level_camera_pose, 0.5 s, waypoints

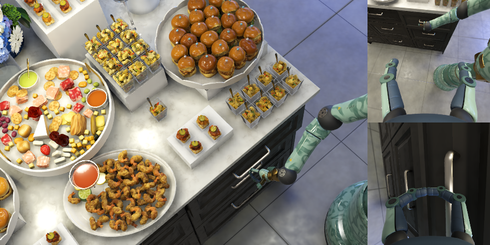R 10 1904 703, -75 61 25, -43 -74 51, 0, tips 0 -7 84, 0 1 84. L 444 1499 410, -58 66 48, 68 7 73, 83, tips 0 50 96, 0 -49 97. Camera 1974, -11 89 44, 99 13 0
R502976426425561525457426551000t500500500i500500500 L611875352442566548568507573083t500500500i500500500

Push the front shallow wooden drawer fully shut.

R497976433425561525457426551000t500503499i500498498
